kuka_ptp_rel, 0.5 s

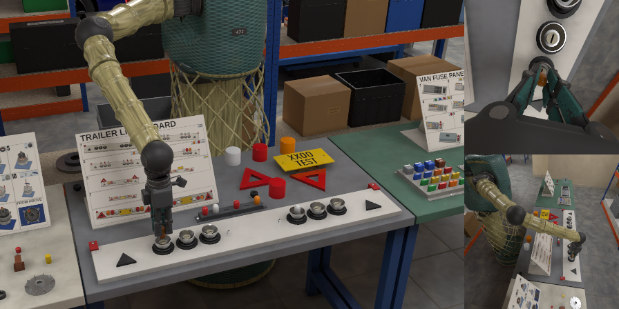R joints 94 47 55 66 -73 -62 -74, 874 -506 95, 0 0 -100, 100 -2 0, 16. Torso joints 813. Base. Camera 2150 -791 1058, -81 32 -49, 36 93 1

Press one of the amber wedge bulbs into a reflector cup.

PTP_REL {A1 -1.51, A2 -0.77, A3 -0.40, A4 -1.26, A5 0.51, A6 1.45, A7 -0.55}
GRIP(7.4)
